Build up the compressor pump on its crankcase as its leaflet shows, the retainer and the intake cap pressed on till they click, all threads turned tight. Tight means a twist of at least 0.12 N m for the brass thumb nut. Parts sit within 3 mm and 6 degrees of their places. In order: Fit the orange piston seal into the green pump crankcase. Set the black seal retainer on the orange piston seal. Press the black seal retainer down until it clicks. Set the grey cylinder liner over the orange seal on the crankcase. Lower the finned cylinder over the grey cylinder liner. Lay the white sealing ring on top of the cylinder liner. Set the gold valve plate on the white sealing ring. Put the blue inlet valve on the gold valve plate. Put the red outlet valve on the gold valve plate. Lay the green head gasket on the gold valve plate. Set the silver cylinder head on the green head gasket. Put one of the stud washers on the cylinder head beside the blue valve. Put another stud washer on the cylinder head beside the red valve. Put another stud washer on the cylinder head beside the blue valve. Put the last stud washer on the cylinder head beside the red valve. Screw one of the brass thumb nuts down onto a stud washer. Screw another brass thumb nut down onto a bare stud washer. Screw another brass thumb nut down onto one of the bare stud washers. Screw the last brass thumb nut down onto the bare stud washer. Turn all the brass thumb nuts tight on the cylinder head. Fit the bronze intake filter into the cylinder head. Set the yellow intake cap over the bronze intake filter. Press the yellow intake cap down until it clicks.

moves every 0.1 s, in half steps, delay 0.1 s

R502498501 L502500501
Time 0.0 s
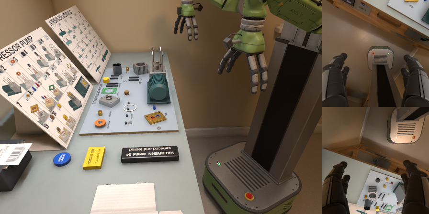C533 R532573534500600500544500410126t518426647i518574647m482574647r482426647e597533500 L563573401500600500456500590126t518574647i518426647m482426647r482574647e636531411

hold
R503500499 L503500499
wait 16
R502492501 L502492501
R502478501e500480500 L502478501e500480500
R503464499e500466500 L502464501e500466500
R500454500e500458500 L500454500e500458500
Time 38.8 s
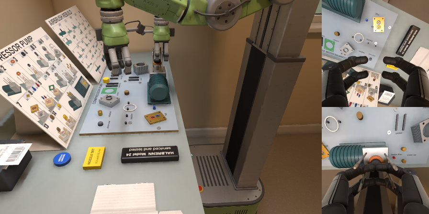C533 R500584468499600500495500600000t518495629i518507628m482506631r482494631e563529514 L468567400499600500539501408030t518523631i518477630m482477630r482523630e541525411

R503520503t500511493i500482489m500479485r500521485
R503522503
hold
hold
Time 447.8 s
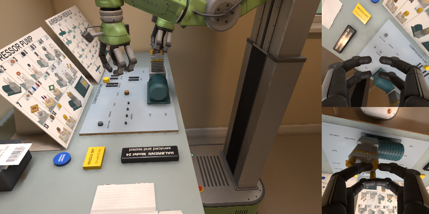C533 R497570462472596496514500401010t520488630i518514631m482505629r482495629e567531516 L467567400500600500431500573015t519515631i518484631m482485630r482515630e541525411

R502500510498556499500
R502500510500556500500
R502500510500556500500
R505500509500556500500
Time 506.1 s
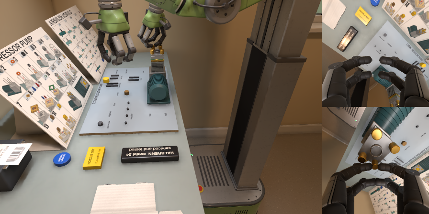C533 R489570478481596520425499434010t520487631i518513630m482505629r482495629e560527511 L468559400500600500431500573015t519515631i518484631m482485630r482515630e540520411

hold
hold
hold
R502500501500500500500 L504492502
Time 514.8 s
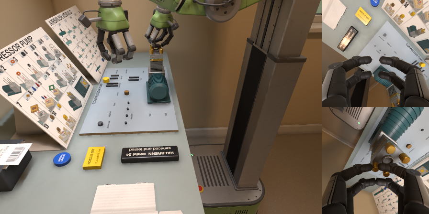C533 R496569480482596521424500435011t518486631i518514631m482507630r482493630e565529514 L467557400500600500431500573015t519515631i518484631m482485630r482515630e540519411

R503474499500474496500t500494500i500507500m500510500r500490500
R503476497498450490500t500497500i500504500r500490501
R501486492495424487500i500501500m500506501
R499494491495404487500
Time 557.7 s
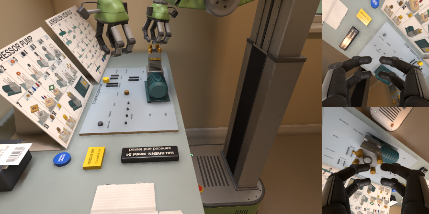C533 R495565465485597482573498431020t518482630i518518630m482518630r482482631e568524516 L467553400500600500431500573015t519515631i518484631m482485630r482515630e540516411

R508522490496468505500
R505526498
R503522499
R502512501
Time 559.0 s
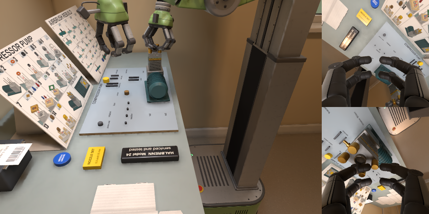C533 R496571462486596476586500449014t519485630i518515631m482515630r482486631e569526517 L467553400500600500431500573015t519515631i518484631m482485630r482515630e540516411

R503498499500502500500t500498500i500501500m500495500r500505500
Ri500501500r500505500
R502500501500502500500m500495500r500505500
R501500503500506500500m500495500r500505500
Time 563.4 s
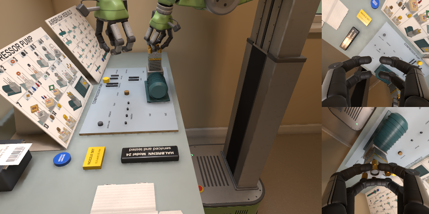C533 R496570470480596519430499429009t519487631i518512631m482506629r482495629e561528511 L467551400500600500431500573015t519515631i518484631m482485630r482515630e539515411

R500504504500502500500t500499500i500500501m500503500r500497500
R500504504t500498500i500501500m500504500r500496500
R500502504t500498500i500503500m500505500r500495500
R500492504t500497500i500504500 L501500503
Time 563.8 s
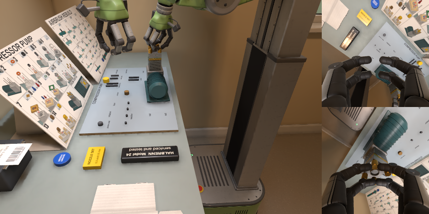C533 R495570470480596519429499430011t519486631i518513630m482509629r482492630e561528511 L468551400500600500431500573015t519515631i518484631m482485630r482515630e539515411

R500480504501494498500t500494500i500507501m500508501r500492501
R500474504500474496500i500506500m500509501r500490501
R501476507498450490500t500498500i500503500m500507501
R502486510496422488500t500501500i500499500
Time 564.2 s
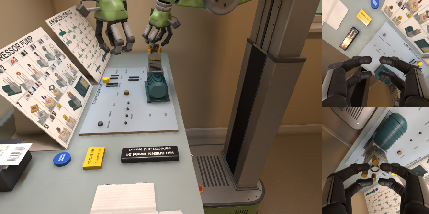C533 R495566470481597516438501421023t519480631i518519631m482517630r482484630e562526512 L467552400500600500431500573015t519515631i518484631m482485630r482515630e539515411

R499494513496404488500i500499500r500499500
R498500514495394491500i500499500
R498498514493392495500
R498498514493392501500t499501499m500499500r500501500e528488516
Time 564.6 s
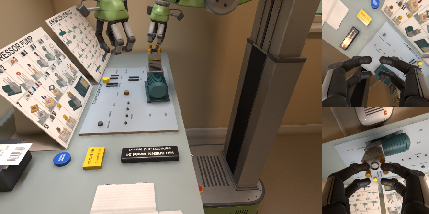C533 R495565472483598500503500400021t519481631i518518631m482519630r482481631e567525516 L468551400500600500431500573015t519515631i518484631m482485630r482515630e539515411

R498500514493392506500e526486511
R499500513492394510500e524494505
R500502511493406512500e517506501
R499512508495434513500e513510501
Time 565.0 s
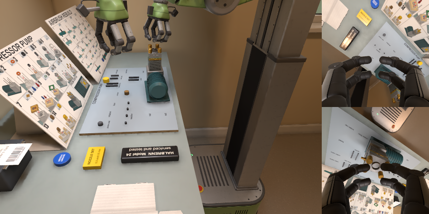C533 R494565475486597481571497430020t518482630i518518631m482518630r482482631e571523517 L467551400500600500431500573015t519515631i518484631m482485630r482515630e539515411

R500522504497464507500e508512501 Le498498499
R501524503498486504500
R501520503
R504514502500500500500
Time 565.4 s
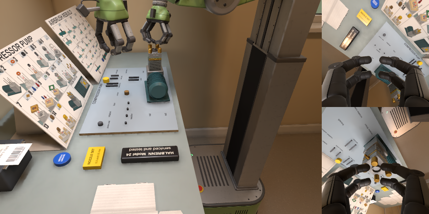C533 R494569475486596476586500449020t518482630i518518631m482518630r482482631e573526517 L467551400500600500431500573015t519515631i518484631m482485630r482515630e539515411

hold
hold
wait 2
Rt500503500i500496500m500497500r500503500
R501498503t500504500i500495500m500495500r500505500
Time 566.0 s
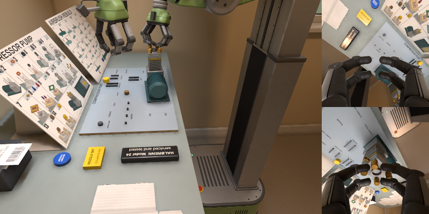C533 R494571475486596476586500449020t518482630i518518631m482518630r482482631e573526518 L467551400500600500431500573015t519515631i518484631m482485630r482515630e539515411

R501498503500502500500t500504500i500495500r500505500
Rt500504500i500495500m500495500r500505500
Rt500498500i500500499m500495500r500505500
Ri500500499r500505500
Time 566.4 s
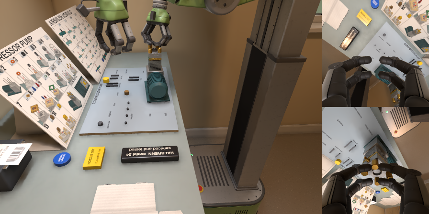C533 R494570476486596476585499448012t518486631i518514631m482512630r482488631e573526517 L467551400500600500431500573015t519515631i518484631m482485630r482515630e539515411

R502500501500502500500m500495500r500505500
R502500501500506500500m500495500r500505500
R499498502500522500500m500495500r500505500
R498498506500542500500t500505498i500494497m500496497r500505497
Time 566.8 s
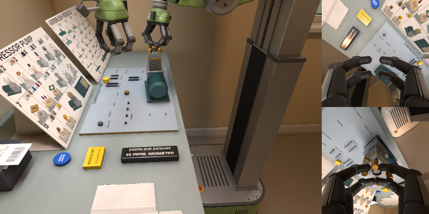C533 R494571476485596477583499445015t518483631i518514630m482507631r482493631e573526518 L467551400500600500431500573015t519515631i518484631m482485630r482515630e539515411

R498498506500552500500t500513493i500483490m500485489r500515488
R498500506501554503500t500519488i500475482m500477480r500524479
R495500507502554501500t501518488i500473480m500475479r500525478
R497500507500554500500t501519487r500525479
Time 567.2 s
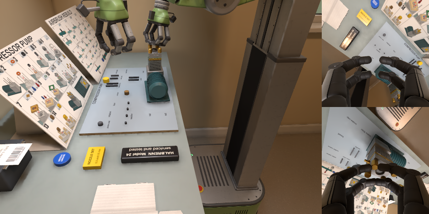C533 R492570477477596484558500419010t517486630i518513629m482505629r482495629e574528519 L468551400500600500431500573015t519515631i518484631m482485630r482515630e539515411

R497500507500554500500t501519487r500525480
R497502507500554500500i500472480
R497502507500556500500
R497502507500556500500
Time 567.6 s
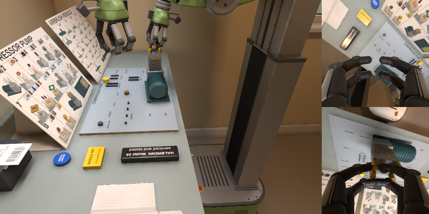C533 R492570479473596494523500403010t519487630i518513630m482505629r482495629e573529519 L468551400500600500431500573015t519515631i518484631m482485630r482515630e539515411

R499502508500556500500
R500502511500556500500e491496496
R500504511499556502500
R500504511500556500500
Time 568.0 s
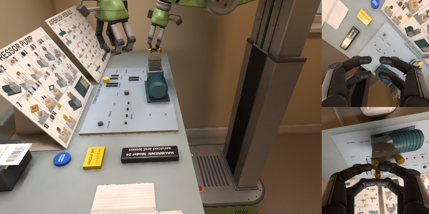C533 R492570480473596504484500401010t519487631i518513630m482505629r482495629e571528519 L468551400500600500431500573015t519515631i518484631m482485630r482515630e539514411

R502504512500556500500
R502504512500552500500
R501504509500532500500
R500504506500514500500
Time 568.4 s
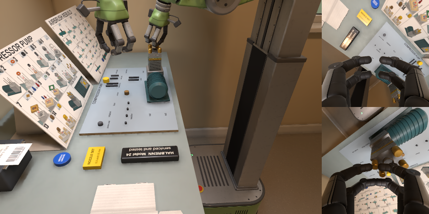C533 R492570482476596514450500414010t519487631i518513630m482505629r482495629e568529517 L468551400500600500431500573015t519515631i518484631m482485630r482515630e539514411

hold
hold
hold
R501504507500526500500
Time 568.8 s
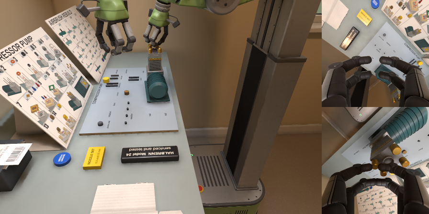C533 R492570482476596514447500415010t519487631i518513630m482505629r482495629e568529517 L468551400500600500431500573015t519515631i518484631m482485630r482515630e539514411

R504504510500546500500
R503504508500538500500
hold
R502504505
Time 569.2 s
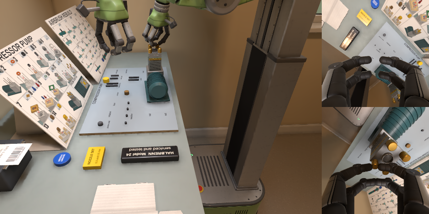C533 R493570483480596519430499429010t519487631i518513630m482505629r482495629e566529515 L467551400500600500431500573015t519515631i518484631m482485630r482515630e539514411

hold
hold
R502500501500500500500 L501496503
hold
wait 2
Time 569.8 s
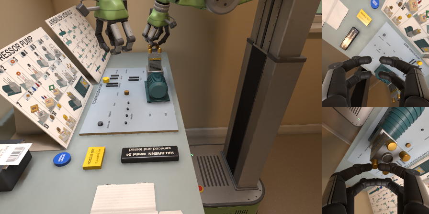C533 R493570483480596519430499429010t519487631i518513630m482505629r482495629e566529515 L467551400500600500431500573015t519515631i518484631m482485630r482515630e539514411

R502498501 L503494499
hold
Rt500519484m500476480
Rm500477480r500524480
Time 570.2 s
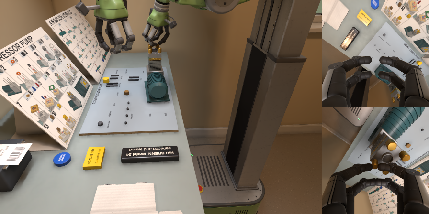C533 R493570483480596519430499429010t519487631i518513630m482505629r482495629e566529515 L467551400500600500431500573015t519515631i518484631m482485630r482515630e539514411

R502500501t500514490i500479487m500483487r500517487
R503504503500502500500t499505498i500493497m500496497r500504497
R502506505t500500501i500500501m500503500r500497500
Rt500499500i500501500m500504500r500496500
R500504504501502498500t500497500i500502500m500505500r500495500 L501500503
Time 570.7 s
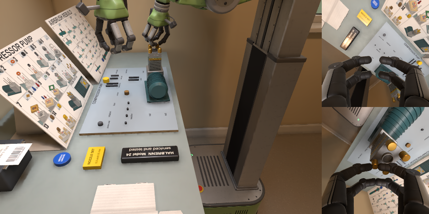C533 R493570483480596519429499429010t519487630i518513630m482508629r482493629e566529515 L468550400500600500431500573015t519515631i518484631m482485630r482515630e539514411

R500494504t500496500i500503500
R501480503500494500500t499493501i500507501m500508501r500492501
R499474493499474497500t499496500i500507500m500508501r500491501
R497478481499452491500t500499500i500503500m500507501
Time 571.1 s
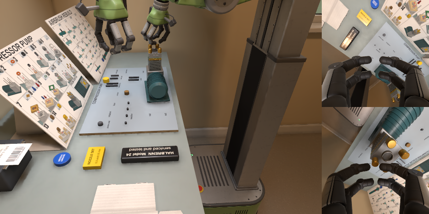C533 R492567483480597517435500424022t518480631i518519631m482515629r482485630e565527515 L467551400500600500431500573015t519515631i518484631m482485630r482515630e539514411

R493486469496424488500i500499500m500504501
R491494459495402487500i500498500
R487498458493390491500t500501500
R487498458493388495500
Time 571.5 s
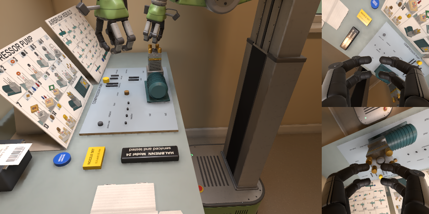C533 R490565475482598502493501400021t519482631i518518630m482519630r482481630e563526513 L468551400500600500431500573015t519515631i518484631m482485630r482515630e539514411

R487500458493388501500m500499500r500501500e493490497
R489500459491390507500
R491498459491394511500
R491502464492406514500
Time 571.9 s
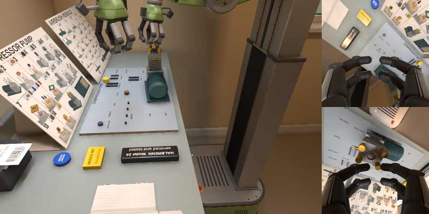C533 R488565465485597484567498425020t519482631i518518630m482518630r482482630e562524513 L467551400500600500431500573015t519515631i518484631m482485630r482515630e540514411

R495512476494438510500
R498522488495468507500
R500524496
R502522501
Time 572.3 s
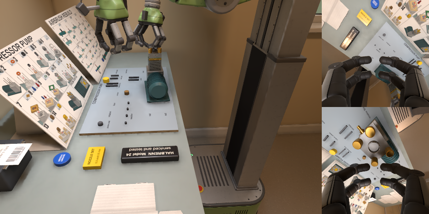C533 R486569461486596476586500449020t519482631i518518630m482518630r482482630e561526512 L467551400500600500431500573015t519515631i518484631m482485630r482515630e539514411

hold
R504504502500500500500
hold
hold
hold
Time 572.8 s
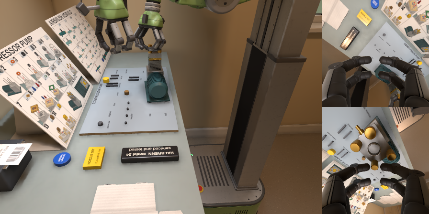C533 R486571461486596476586500449020t519482631i518518630m482518630r482482630e562526513 L467551400500600500431500573015t519515631i518484631m482485630r482515630e539514411

hold
hold
R502498501
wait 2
R502498501
R500498500t500505500i500495500m500496500r500504500
R500498500500502500500
Ri500495500m500495500r500504500
Rt500498499i500498500m500495500r500504500
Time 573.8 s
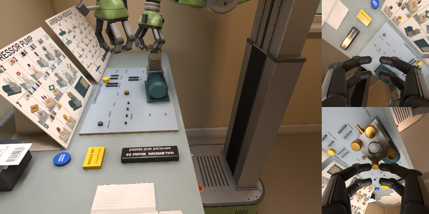C533 R486571461486596476586500448013t519486631i518515631m482514630r482486630e561526512 L467551400500600500431500573015t519515631i518484631m482485630r482515630e539514411

Rt500498500i500501500r500504501
R502498501500502500500m500495501r500504501
Rm500495500r500505500
R499500502500506500500m500495500r500505500
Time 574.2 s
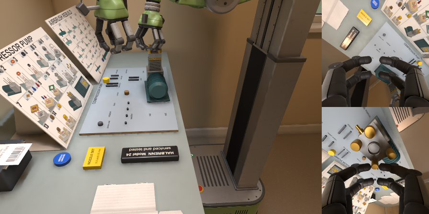C533 R486570461486596476585500447016t519484631i518515631m482509631r482490631e561526512 L467551400500600500431500573015t519515631i518484631m482485630r482515630e539514411

R498500504500522500500m500495500r500506500
R498498506500540500500t500506498i500493497m500495497r500506497
R498498506502552501500t500513492i500482489m500485488r500515488
R496498505501554503500t500519487i500474481m500476479r500523479
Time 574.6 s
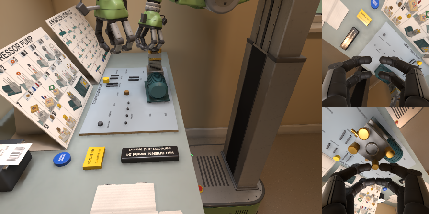C533 R485570462481596481569500428010t519487630i518513630m482506630r482494630e562527513 L467551400500600500431500573015t519515631i518484631m482485630r482515630e539514411

R495500507499554502500t500518487i500473480m500475478r500525478
R497500507500554500500t499519487m500475480r500525480
R499500508500554500500t499519487i500472481
R497500507500554500500
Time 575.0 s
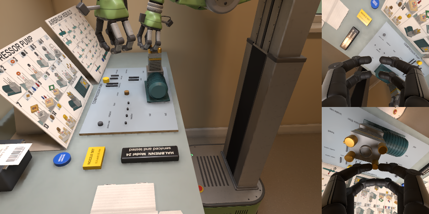C533 R485570464474596490537500407010t517487630i518513629m482505629r482495629e562529513 L468551400500600500431500573015t519515631i518484631m482485630r482515630e539514411

R497500507500556500500
R497500507500556500500
R499500508500556500500
R501502509500554500500e490494492
